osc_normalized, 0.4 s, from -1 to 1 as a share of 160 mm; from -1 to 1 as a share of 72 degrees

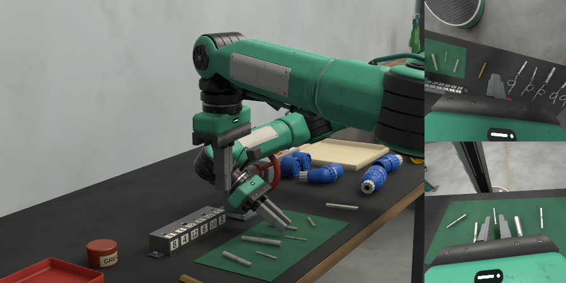R 477 -121 36, -73 33 -60, 41 91 1, 18. L 607 222 235, 0 -1 -100, 51 86 -1, 0. Camera 610 1302 559, 1 -97 -23, -100 -1 -2

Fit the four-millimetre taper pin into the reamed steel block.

[0.034, -0.011, 0.043, -0.015, -0.054, -0.002, 0.67, 0.003, -0.005, 0.001, 0.000, 0.000, 0.000, 1.00]
